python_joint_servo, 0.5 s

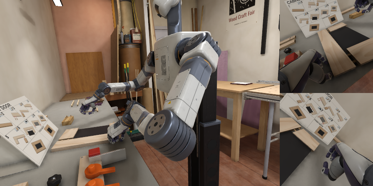R joints 14 55 -24 110 28 -55 35, 560 -343 84, 20 -5 -98, 98 4 19, 6, tips 17 32 106, 18 63 108, 7 43 74, -10 40 66, -21 39 59. L joints 47 31 -92 120 7 -70 100, 396 -28 16, -3 -34 -94, -100 8 0, 19, tips 14 -23 124, 15 -70 125, 6 -43 74, -10 -40 66, -22 -39 60. Torso joints 785. Base. Camera 432 679 386, -25 -95 -18, -96 27 -8
right.servo_j([0.244, 0.968, -0.418, 1.926, 0.491, -0.962, 0.610])
right.gripper.move(0.006)
right.move_thumb(0.017, 0.032, 0.106)
right.move_index(0.018, 0.063, 0.108)
right.move_middle(0.007, 0.043, 0.074)
right.move_ring(-0.010, 0.040, 0.066)
right.move_little(-0.021, 0.039, 0.059)
left.servo_j([0.812, 0.535, -1.609, 2.098, 0.124, -1.230, 1.752])
left.gripper.move(0.019)
left.move_thumb(0.014, -0.023, 0.124)
left.move_index(0.015, -0.070, 0.125)
left.move_middle(0.006, -0.043, 0.074)
left.move_ring(-0.010, -0.040, 0.066)
left.move_little(-0.022, -0.039, 0.060)
torso.move(0.785)
base.move(0.000, 0.000, 0.000)

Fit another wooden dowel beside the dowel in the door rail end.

right.servo_j([0.491, 0.875, -0.578, 1.655, 0.333, -0.962, 0.322])
right.move_ring(-0.010, 0.040, 0.065)
left.servo_j([0.812, 0.536, -1.609, 2.098, 0.124, -1.228, 1.752])
left.move_thumb(0.015, -0.023, 0.124)
left.move_index(0.015, -0.070, 0.126)
left.move_middle(0.006, -0.043, 0.075)
left.move_little(-0.021, -0.039, 0.059)
